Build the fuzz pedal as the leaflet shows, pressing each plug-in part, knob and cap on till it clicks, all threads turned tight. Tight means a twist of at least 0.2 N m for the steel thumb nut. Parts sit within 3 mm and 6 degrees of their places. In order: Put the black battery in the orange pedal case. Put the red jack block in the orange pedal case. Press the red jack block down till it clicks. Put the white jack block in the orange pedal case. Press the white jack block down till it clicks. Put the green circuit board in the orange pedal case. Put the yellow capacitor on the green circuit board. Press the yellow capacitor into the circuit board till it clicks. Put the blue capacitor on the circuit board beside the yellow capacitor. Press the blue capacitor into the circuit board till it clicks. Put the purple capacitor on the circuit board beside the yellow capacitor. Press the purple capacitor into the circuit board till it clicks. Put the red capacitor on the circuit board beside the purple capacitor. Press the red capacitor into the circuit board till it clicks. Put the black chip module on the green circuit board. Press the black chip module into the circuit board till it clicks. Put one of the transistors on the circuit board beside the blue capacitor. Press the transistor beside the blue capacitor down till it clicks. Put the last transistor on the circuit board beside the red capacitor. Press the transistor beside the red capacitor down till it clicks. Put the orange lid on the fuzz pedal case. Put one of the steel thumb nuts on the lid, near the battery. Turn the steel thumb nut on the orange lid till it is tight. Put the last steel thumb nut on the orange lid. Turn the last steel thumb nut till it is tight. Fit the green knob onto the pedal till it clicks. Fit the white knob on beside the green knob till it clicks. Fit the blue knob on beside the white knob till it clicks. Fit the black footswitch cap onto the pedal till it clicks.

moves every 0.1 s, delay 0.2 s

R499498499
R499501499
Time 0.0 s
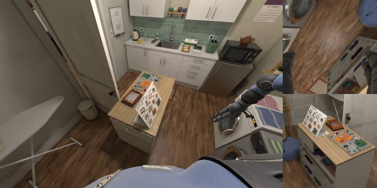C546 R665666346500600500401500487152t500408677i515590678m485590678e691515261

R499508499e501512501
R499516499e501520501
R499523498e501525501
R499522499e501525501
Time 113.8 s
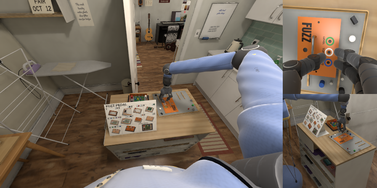C547 R565691409511599492403509480017t500480676i515519678m485520679e632552360

R552504489496488497500
R552504489496488498500
R552504488496488498500
R553504488496488498500
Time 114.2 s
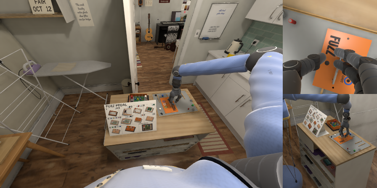C547 R591695404516598489410510458017t500480676i515519678m485520679e646551350

R550504489497489498500
R547504490497489498500
R538503491497491498500
R526501494498494499500
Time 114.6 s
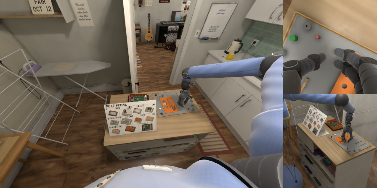C547 R611697400519597487417509445017t500480676i515519678m485520679e654551344

R513499496499497499500
hold
hold
R499499499
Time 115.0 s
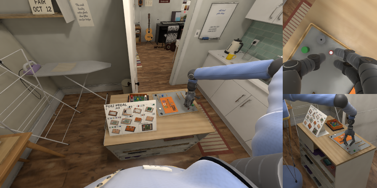C547 R624698398522597486423508436017t500480676i515519678m485520679e658551339

hold
hold
R499499499
hold
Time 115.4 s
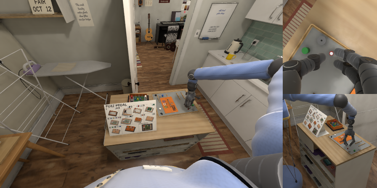C547 R624698398522596486423508436017t500480676i515519678m485520679e658552339

hold
R499508499
R499517499e492510509
R499520499e492511508
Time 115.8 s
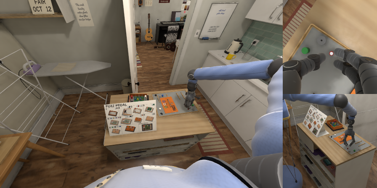C547 R624700398522596486423508436017t500480676i515519678m485520679e658553340

R498515499e494510506
R499508498
hold
hold
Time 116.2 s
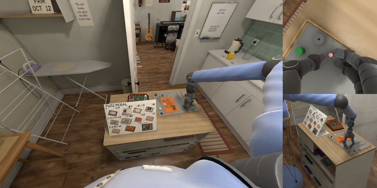C547 R624707398522596485423508436016t500480676i515519678m485519678e655555342

Rt500504500i500496500m500496500
Ri500495500m500495500
Rt500505500i500495500
Rt500505500i500495500m500496500
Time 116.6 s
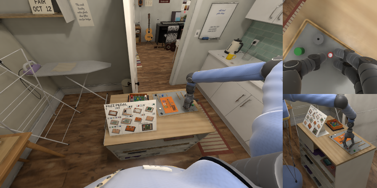C547 R624707398522596486423508436013t500482676i515517678m485517678e656555342

R499499499t500505500i500495500m500496500
Rt500499500i500499500m500496501
Ri500500499m500496500
Rm500496500
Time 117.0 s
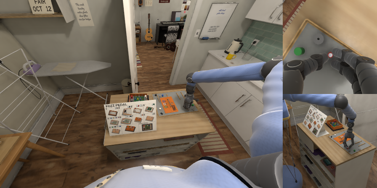C547 R624707398522596486423508436005t500485677i515514679m485512678e655555342

Rt500504499i500496499m500500499
Rt500507498i500494499m500500499
Rt500507498
Rt500504499m500499500
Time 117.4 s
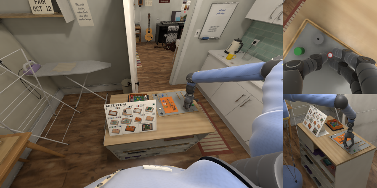C547 R624707398522596486423508436003t500486676i515513678m485509677e655555342

Rt500502499i500496498m500500501
hold
hold
R496482500500499500500
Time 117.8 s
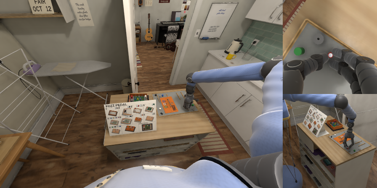C547 R624707398522596486423508436003t500486677i515513679m485509677e655555342

R490467501500498501500
R473469505501493502500
R456481507502487503500e488491512
R447489510502484503500
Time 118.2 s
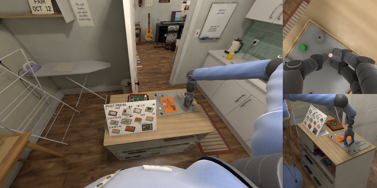C547 R621699398521597487425507434003t500486676i515513678m485509678e657552340

R446492512502485503500
R446493511502485503500
R447493509503485503500e479498518
R447492510503484503500e475496520
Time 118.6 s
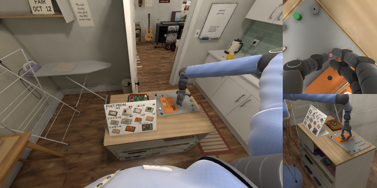C547 R596695404519598495444507418003t500486676i515513678m485509678e648549349

R447492510503484503500e474498520
R446493510503485502500e474500519
R446493511504485502500e471499520
R447494510504485501500
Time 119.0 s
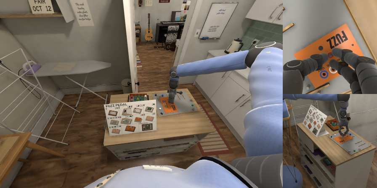C547 R576692408516599502462508408003t500486676i515513678m485509678e639548355

R447492510504485501500
R447493510503484501500
R447493511504484501500e468499517
R446493510504485501500e465496517
